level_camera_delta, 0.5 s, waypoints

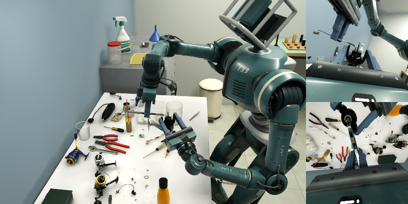R -37 573 935, -13 99 0, -1 0 -100, 12. L 47 600 933, -43 -43 80, 90 -9 43, 56. Base. Camera 1609, -1 49 87, 100 2 0

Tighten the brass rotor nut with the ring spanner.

R499506505500504493488 L501500501500500500491 B500500500
